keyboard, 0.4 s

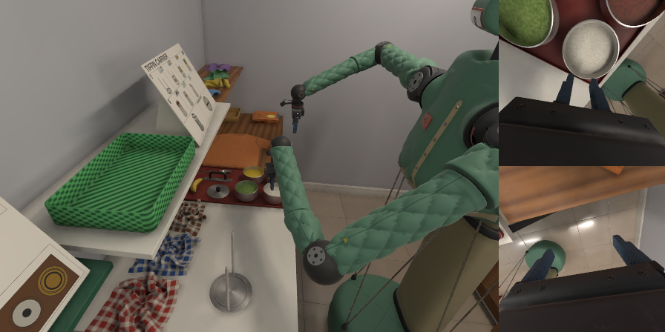R 284 668 1474, 0 100 0, 12 0 99, 110. L 137 729 959, 0 100 0, 98 0 19, 30. Base. Camera 827, 1 54 84, 100 -2 0

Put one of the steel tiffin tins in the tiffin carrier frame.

L> d40 f1 w26 e13 x6
